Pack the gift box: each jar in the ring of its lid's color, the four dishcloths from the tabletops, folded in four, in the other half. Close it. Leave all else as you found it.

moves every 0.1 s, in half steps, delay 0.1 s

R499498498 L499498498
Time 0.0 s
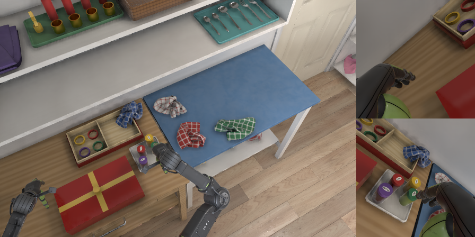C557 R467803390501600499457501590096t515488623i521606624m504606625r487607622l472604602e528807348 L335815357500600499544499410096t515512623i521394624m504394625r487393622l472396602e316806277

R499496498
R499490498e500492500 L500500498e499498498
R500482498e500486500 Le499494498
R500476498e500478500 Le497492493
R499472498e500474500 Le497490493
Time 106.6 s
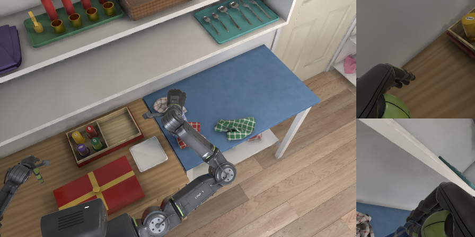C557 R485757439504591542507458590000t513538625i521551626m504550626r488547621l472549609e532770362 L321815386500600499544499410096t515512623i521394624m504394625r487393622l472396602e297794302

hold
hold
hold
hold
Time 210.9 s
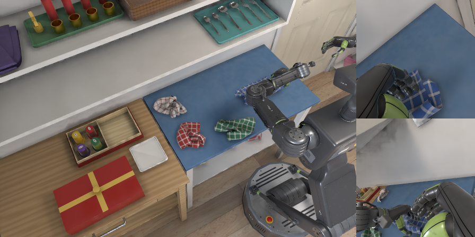C557 R689784533429534438434500575041t515519624i521574625m504575626r488575622l472577609e768791479 L635833524503600496553495415050t515486624i521421626m504421625r487420622l472418609e581783463

L493508503493502496500
L493506503493502496500
L495506503493502494500
L496508501495502495500
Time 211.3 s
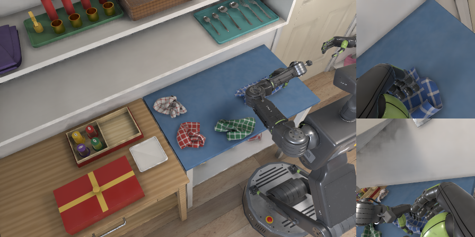C557 R689784533429534438434500575041t515519624i521574625m504575626r488575622l472577609e768791479 L634835525506599490551489415050t515486624i521421626m504421625r487420622l472418609e581784463

L494510501497500497500
L496510501496500499500
L496508499496502499500
L496508499
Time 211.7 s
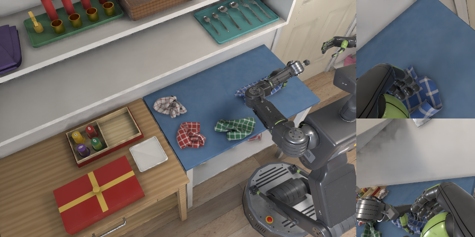C557 R689784533429534438434500575041t515519624i521574625m504575626r488575622l472577609e768791479 L633837526508599486550484415050t515486624i521421626m504421625r487420622l472418609e581785463

L496508499499500498500
L499510498
L499510498
L499510498
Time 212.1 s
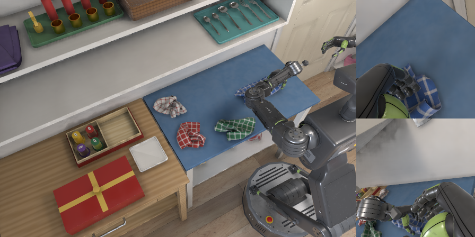C557 R689784533429534438434500575041t515519624i521574625m504575626r488575622l472577609e768791479 L632839526510598485549482415050t515486624i521421626m504421625r487420622l472418609e581787462

L499510498
L500508498
L500508498
L500506498
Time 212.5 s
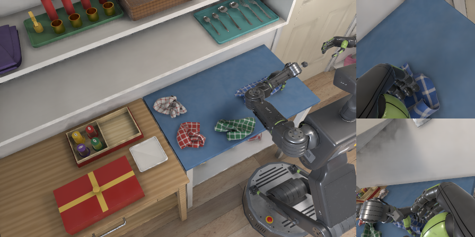C557 R689784533429534438434500575041t515519624i521574625m504575626r488575622l472577609e768791479 L632842526510598485549482415050t515486624i521421626m504421625r487420622l472418609e581788462

L499504498
hold
hold
hold
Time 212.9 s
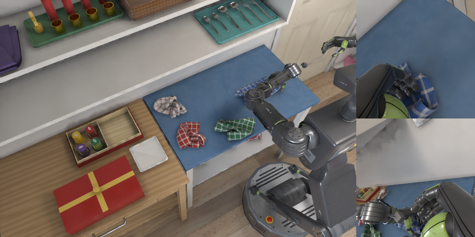C557 R689784533429534438434500575041t515519624i521574625m504575626r488575622l472577609e768791479 L632843526509598485549482415050t515486624i521421626m504421625r487420622l472418609e581789462

Lt500494500i500505500m500505500r500505500l500505500
hold
L501496496i500506500m500505500r500505500l500505500
Lt500496500i500506500m500505500r500505500l500505500
Lt500497500i500506500m500505500r500505500l500505500
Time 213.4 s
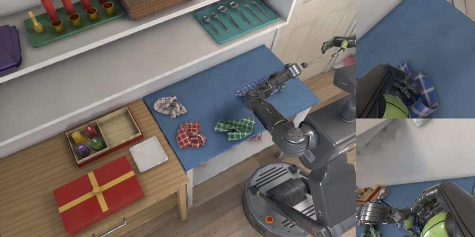C557 R689784533429534438434500575041t515519624i521574625m504575626r488575622l472577609e768791479 L632843526509598485549482415040t515480624i521425626m504426625r488425622l472423609e581789462

Lt500497500i500506500m500505500r500505500l500505500
Lt500497500i500506500m500505500r500505500l500505500
Lt500497500i500506500m500505500r500505500l500505500
L499498498t500496500i500506500m500505500r500505500l500505500
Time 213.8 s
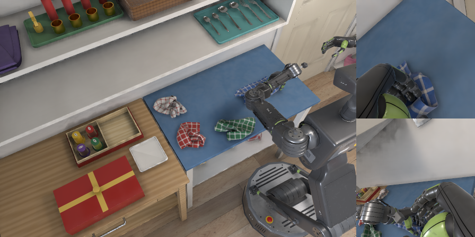C557 R689784533429534438434500575041t515519624i521574625m504575626r488575622l472577609e768791479 L633843526509598485549482415029t515477624i521434626m504432625r488431622l472430609e581789462

Lt500496500i500506500m500505500r500505500l500505500
Lt500496500i500506500m500505500r500505500l500505500
Lt500496500i500506500m500505500r500505500l501505500
Lt500496500i500506500m500505500r500505500l501505500
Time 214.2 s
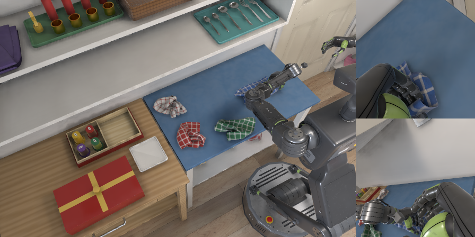C557 R689784533429534438434500575041t515519624i521574625m504575626r488575622l472577609e768791479 L633843526509598485549482415018t515472624i521441626m504438625r488438622l472436609e581789462

Lt500496500i500507500m500505500r500505500l500505500
Lt500496500i500507499m500505500r500505500l500505500
Lt500495500i500507499m500505500r500505500l500505500
Lt500495500i500506498m500505500r500505500l500505500
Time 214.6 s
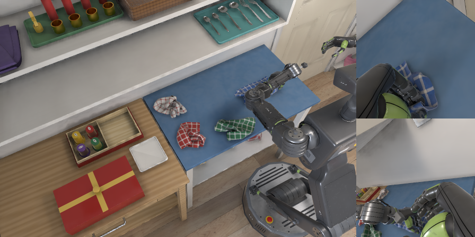C557 R689784533429534438434500575041t515519624i521574625m504575626r488575622l472577609e768791479 L633843526509598485549482415006t515468624i521449626m504444625r488444622l472442609e581789462

Lt500495500m500505500r500505500l500505500
Lt500495500m500505500r500505500l500505500
Lt500494500m500506500r500506500l500505500
Lt500492499
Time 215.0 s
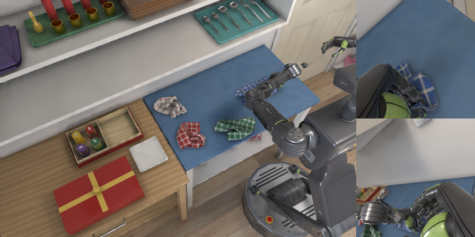C557 R689784533429534438434500575041t515519624i521574625m504575626r488575622l472577609e768791479 L632843526509598485549482415000t515465625i521451625m504449626r487450622l472448609e581789462

Lt500493498i500502499m500502498
Lt501487496i499506498m500504497
Lt501482494i499509497m500506497
Lt501481494i499510496m501507497
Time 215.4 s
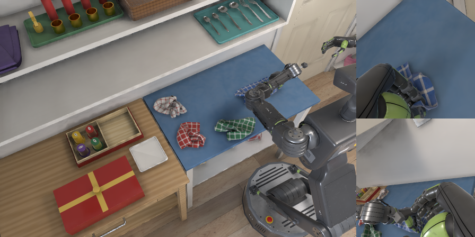C557 R689784533429534438434500575041t515519624i521574625m504575626r488575622l472577609e768791479 L632843526509598485549482415000t516464625i521449626m504450626r487453622l472451609e581789462

Li499510496
L501498496
L501496494
hold
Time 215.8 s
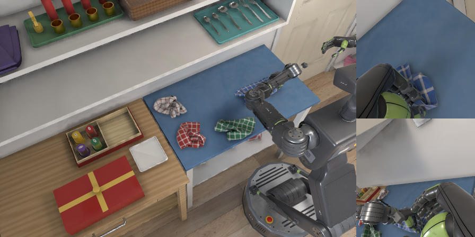C557 R689784533429534438434500575041t515519624i521574625m504575626r488575622l472577609e768791479 L633843525509598485549482415000t516463625i521449626m504451627r487453622l472451609e581789462

L499498494
L499498494
hold
L501498496
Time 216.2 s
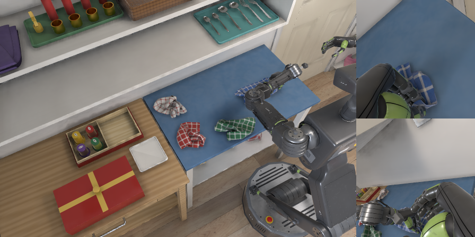C557 R689784533429534438434500575041t515519624i521574625m504575626r488575622l472577609e768791479 L633843525509598485549482415000t516463625i521449626m504451627r487453622l472451609e581789462

L501498496
L501496494
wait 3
L499498496
hold
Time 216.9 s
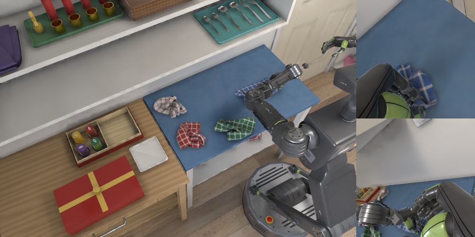C557 R689784533429534438434500575041t515519624i521574625m504575626r488575622l472577609e768791479 L633843524509598485549482415000t516463625i521449626m504451627r487453622l472451609e581789462

hold
hold
L497482495503500503500
L495464495505502503500e493478504
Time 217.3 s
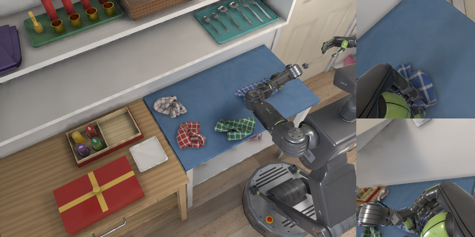C557 R689784533429534438434500575041t515519624i521574625m504575626r488575622l472577609e768791479 L633843524509598485549482415000t516463625i521449626m504451627r487453622l472451609e581789461

L496446493507504504500e490468506
L494438490507504504500e487468503
L494432488509504504500e489468504
L493432488509504504500e489464504
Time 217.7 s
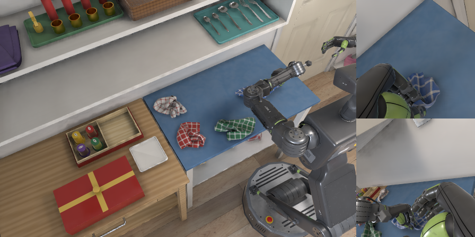C557 R689784533429534438434500575041t515519624i521574625m504575626r488575622l472577609e768791479 L632831523506599490548489413000t516463625i521449626m504451627r487453622l472451609e578783462

L494432488509504504500
L494432490509504504500
L496434491509504506500
L496434489509504506500
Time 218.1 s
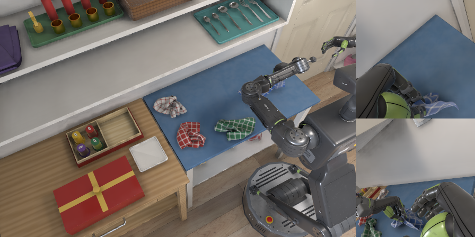C557 R689784533429534438434500575041t515519624i521574625m504575626r488575622l472577609e768791479 L631817521502600497545497411000t516463625i521449626m504451627r487453622l472451609e575776462

L501432488507506504500
L503432488506506501500
Re500500500 L505432489504506501500e500452502
L505432487505506503500e502436500
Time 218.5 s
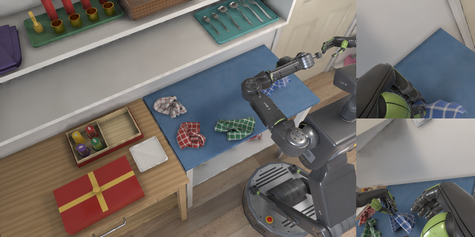C557 R689784533429534438434500575041t515519624i521574625m504575626r488575622l472577609e768791479 L631803520500600503542502409000t516463625i521449626m504451627r487453622l472451609e574769462

L505434487505506503500e502440499
L507434487506506501500e501438494
L507434487504506501500e504436493
L505432487504504501500e504442491
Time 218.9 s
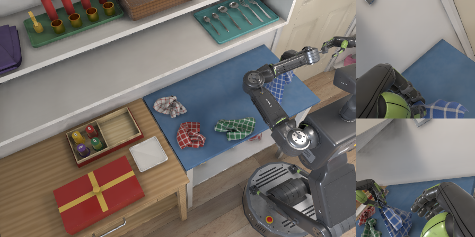C557 R689784533429534438434500575041t515519624i521574625m504575626r488575622l472577609e768791479 L633791518498600506538507408000t516463625i521449626m504451627r487453622l472451609e573756461

L505432487506504501500e506448491
L505434487505506503500e508438485
L507432487505506503500e508442485
L507434487506506501500e509458488
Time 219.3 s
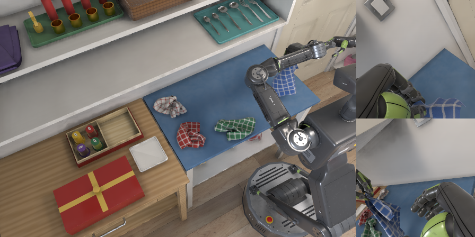C557 R689784533429534438434500575041t515519624i521574625m504575626r488575622l472577609e768791479 L634775516497599511534511407000t516463625i521449626m504451627r487453622l472451609e574743459

L507434487506506501500e509460488
L505436489506506501500e509448479
L505440489504504501500e509450479
L503450488504504501500
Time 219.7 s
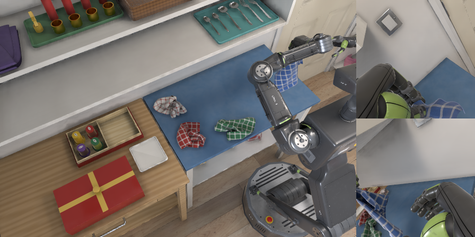C557 R689784533429534438434500575041t515519624i521574625m504575626r488575622l472577609e768791479 L636761514496599515530515406000t516463625i521449626m504451626r487453622l472451609e575733455

L502462492
L501474494502502500500
L501486496
hold
